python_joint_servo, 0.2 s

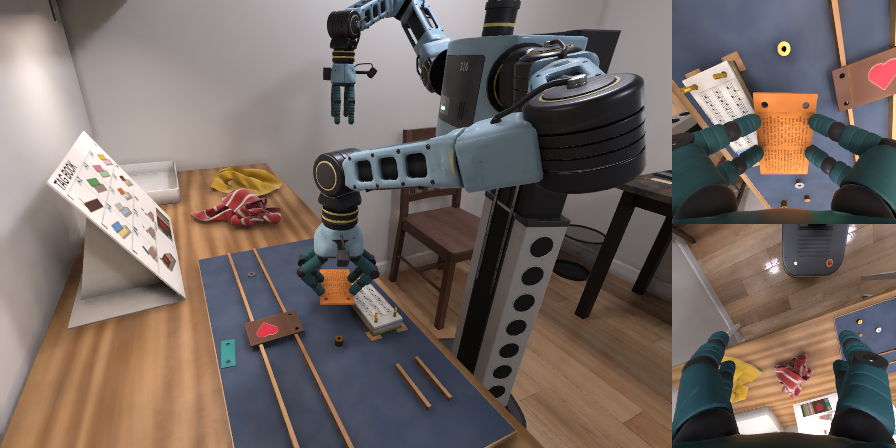R joints -14 136 29 129 -49 70 139, 353 -210 294, 0 0 -100, 0 100 0, 112, tips 19 -66 131, 19 66 131, -19 66 131, -19 -66 131. L joints 77 69 -100 116 -105 72 48, 403 283 61, 1 0 -100, 100 -2 1, 42, tips 19 30 114, 19 -28 113, -19 -29 114, -19 30 114. Torso joints 723. Base. Camera 454 801 440, -8 -90 -43, -100 8 2
right.servo_j([-0.251, 2.367, 0.509, 2.254, -0.861, 1.214, 2.432])
right.gripper.move(0.112)
right.move_thumb(0.019, -0.066, 0.131)
right.move_index(0.019, 0.066, 0.131)
right.move_middle(-0.019, 0.066, 0.131)
right.move_ring(-0.019, -0.066, 0.131)
left.servo_j([1.352, 1.211, -1.745, 2.025, -1.827, 1.258, 0.842])
left.gripper.move(0.042)
left.move_thumb(0.019, 0.030, 0.114)
left.move_index(0.019, -0.028, 0.113)
left.move_middle(-0.019, -0.029, 0.114)
left.move_ring(-0.019, 0.030, 0.114)
torso.move(0.723)
base.move(0.000, 0.000, 0.000)

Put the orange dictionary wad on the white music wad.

right.servo_j([-0.253, 2.368, 0.509, 2.252, -0.863, 1.213, 2.432])
left.servo_j([1.300, 1.348, -1.757, 2.212, -1.898, 1.257, 1.217])
left.gripper.move(0.027)
left.move_thumb(0.019, 0.016, 0.108)
left.move_index(0.019, -0.008, 0.103)
left.move_middle(-0.019, -0.009, 0.103)
left.move_ring(-0.019, 0.010, 0.105)
